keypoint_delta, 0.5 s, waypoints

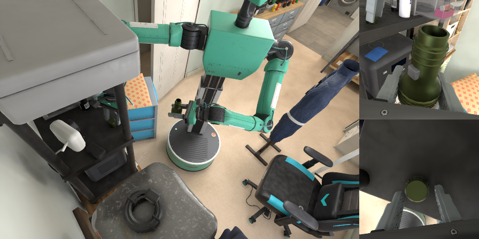R -204 727 489, -8 97 -23, -94 0 35, 46. L 60 723 566, -92 28 26, 27 2 96, 48. Camera 2021, 11 81 58, 99 -13 0

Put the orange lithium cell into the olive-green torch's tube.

R515454587508466436518494451 L501499500497501491502501510
